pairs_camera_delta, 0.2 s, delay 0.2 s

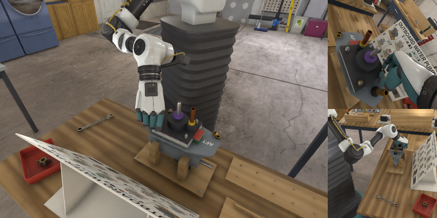R -21 51 543, -1 79 61, 9 61 -79, 2, tips 17 34 106, 18 59 108, 7 43 74, -10 40 65, -21 39 59. Base. Camera 562, 1 -79 -61

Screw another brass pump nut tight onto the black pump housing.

position x=+1 y=-2 z=+2 rotation rx=-0.7 ry=+32.1 rz=+24.6 grip=-2 thumb thumb_x=+2 thumb_y=+13 thumb_z=-5 index index_x=+3 index_y=-13 index_z=-8 middle middle_x=+0 middle_y=+0 middle_z=-4 ring ring_x=+0 ring_y=+0 ring_z=-5 little little_x=+1 little_y=+0 little_z=-3 | base forward=+0 left=+0 turn_left=+0.0
